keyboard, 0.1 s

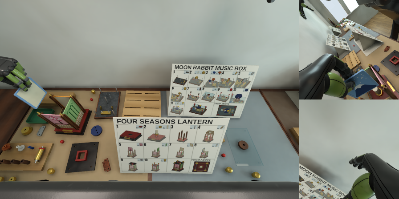R 291 111 434, 0 100 -1, 0 1 100, 96, tips 15 -12 123, 21 106 124, 4 106 125, -13 107 122, -28 104 102. L -479 376 320, 20 98 -1, -98 20 7, 0, tips 15 -38 124, 23 -53 125, 6 -53 125, -10 -42 56, -22 -42 51. Base. Head 0 55. Camera 683, 0 82 57, 100 0 0

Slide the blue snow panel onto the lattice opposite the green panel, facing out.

L> d1 f6 k1 j1
